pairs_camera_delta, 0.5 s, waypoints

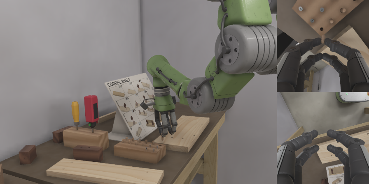R 448 -22 1234, 4 98 17, -68 15 -72, 17, tips 18 -17 147, 18 16 146, -18 16 146, -18 -16 146. L 110 154 1003, 13 97 21, -30 -16 94, 3, tips 18 9 146, 18 -10 146, -18 -6 145, -18 5 145. Base. Camera 420, -4 -98 -17

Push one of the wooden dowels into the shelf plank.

R: position x=+0 y=+1 z=+1 grip=+1 thumb thumb_x=+0 thumb_y=+0 thumb_z=+0 index index_x=+0 index_y=+1 index_z=+1 middle middle_x=+0 middle_y=+0 middle_z=+0 ring ring_x=+0 ring_y=+0 ring_z=+0 | L: position x=+74 y=-25 z=+77 rotation rx=-0.4 ry=-1.6 rz=-0.4 grip=-3 thumb thumb_x=+0 thumb_y=-9 thumb_z=-4 index index_x=+0 index_y=+14 index_z=-6 middle middle_x=+0 middle_y=+11 middle_z=-5 ring ring_x=+0 ring_y=-11 ring_z=-5 | base forward=+0 left=+0 turn_left=+0.0
